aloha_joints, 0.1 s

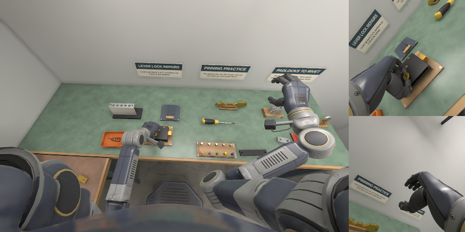R joints -38 17 89 123 50 -66 -53, 479 -358 354, 77 -4 -64, 64 -3 77, 50, tips 15 14 124, 21 79 126, 4 79 125, -12 80 122, -28 82 109. L joints 24 -15 -26 104 4 -52 -19, 402 128 45, 4 1 -100, -96 28 -3, 8, tips 17 -31 107, 18 -62 108, 6 -45 63, -10 -43 56, -22 -42 51. Torso joints 773. Base. Head 3 58. Camera 101 3 740, 53 3 -85, 5 -100 0
[0.414, -0.267, -0.454, 1.812, 0.075, -0.913, -0.334, 0.08, 0.017, -0.031, 0.107, 0.018, -0.062, 0.108, 0.006, -0.045, 0.063, -0.010, -0.043, 0.056, -0.022, -0.042, 0.051, -0.659, 0.304, 1.556, 2.151, 0.865, -1.153, -0.930, 0.52, 0.015, 0.014, 0.124, 0.021, 0.079, 0.126, 0.004, 0.079, 0.125, -0.012, 0.080, 0.122, -0.028, 0.082, 0.109, 0.773, 0.000, 0.000, 0.000, 0.054, 1.012]

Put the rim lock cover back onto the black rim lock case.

[0.413, -0.269, -0.447, 1.795, 0.083, -0.893, -0.344, 0.00, 0.017, -0.038, 0.103, 0.020, -0.053, 0.103, 0.006, -0.045, 0.063, -0.010, -0.043, 0.056, -0.021, -0.041, 0.051, -0.660, 0.303, 1.557, 2.151, 0.866, -1.153, -0.930, 0.52, 0.015, 0.014, 0.124, 0.021, 0.080, 0.126, 0.004, 0.079, 0.125, -0.012, 0.080, 0.122, -0.027, 0.082, 0.109, 0.773, 0.000, 0.000, 0.000, 0.055, 1.012]
